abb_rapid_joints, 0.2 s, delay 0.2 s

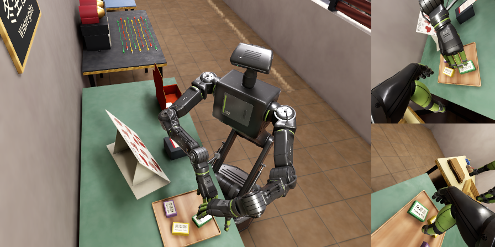R joints 77 6 -78 80 66 -61 -5, 518 126 127, 19 -8 -98, 28 96 -2, 78, tips 15 0 124, 21 93 125, 4 93 126, -13 94 122, -28 94 107. L joints 75 28 -32 55 79 -97 -71, 620 233 233, 21 1 -98, -7 100 -1, 89, tips 15 5 125, 21 -99 125, 4 -99 126, -12 -100 122, -28 -98 106. Torso joints 379. Base. Camera 1092 436 1198, -58 -44 -68, -63 78 3
T_ROB_R: MoveAbsJ [77.3,6.2,-78.4,79.9,66.3,-61.2,-5.0], vmax, fine, tool0;
T_ROB_R: g_MoveTo 77.5;
T_ROB_R: Set_thumb [14.7,0.5,124.1];
T_ROB_R: Set_index [21.4,93.0,125.2];
T_ROB_R: Set_middle [3.8,93.0,125.5];
T_ROB_R: Set_ring [-12.7,93.6,121.8];
T_ROB_R: Set_little [-27.8,94.4,107.3];
T_ROB_L: MoveAbsJ [75.1,27.7,-32.2,54.9,79.1,-97.0,-71.0], vmax, fine, tool0;
T_ROB_L: g_MoveTo 89.2;
T_ROB_L: Set_thumb [15.0,5.1,124.5];
T_ROB_L: Set_index [20.7,-98.8,125.3];
T_ROB_L: Set_middle [4.3,-99.3,125.7];
T_ROB_L: Set_ring [-12.1,-99.7,121.8];
T_ROB_L: Set_little [-27.8,-98.2,105.6];
Set_torso [378.9];
Set_base [0.0,0.0,0.0];

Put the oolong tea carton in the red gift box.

T_ROB_R: MoveAbsJ [74.8,2.2,-79.2,71.2,65.6,-57.1,-9.7], vmax, fine, tool0;
T_ROB_R: g_MoveTo 77.4;
T_ROB_R: Set_thumb [14.8,0.6,124.2];
T_ROB_R: Set_index [21.4,93.1,125.2];
T_ROB_R: Set_middle [3.8,93.2,125.5];
T_ROB_R: Set_ring [-12.6,93.6,121.5];
T_ROB_R: Set_little [-27.8,94.5,107.3];
T_ROB_L: MoveAbsJ [75.0,27.7,-32.2,55.1,79.1,-97.1,-70.9], vmax, fine, tool0;
T_ROB_L: g_MoveTo 89.3;
T_ROB_L: Set_thumb [15.0,5.0,124.5];
T_ROB_L: Set_index [20.6,-98.3,125.5];
T_ROB_L: Set_middle [4.4,-99.4,125.7];
T_ROB_L: Set_ring [-12.1,-99.9,121.8];
T_ROB_L: Set_little [-28.2,-99.1,105.5];
Set_base [-0.1,-0.1,0.0];
